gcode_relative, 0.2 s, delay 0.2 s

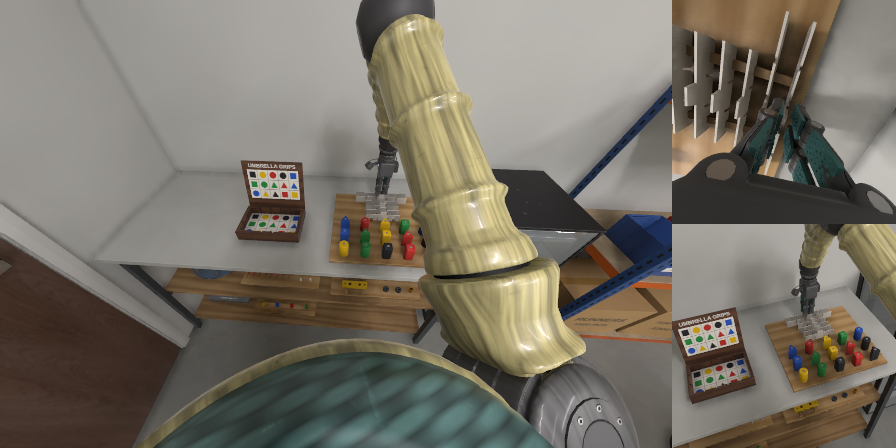R 768 -537 66, 0 0 -100, 88 -47 0, 13. Base. Head -24 46. Camera 124 -33 661, 64 -28 -72, -41 -91 0

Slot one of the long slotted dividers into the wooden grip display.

G91 G1 X0.2 Y-0.3 Z-0.5
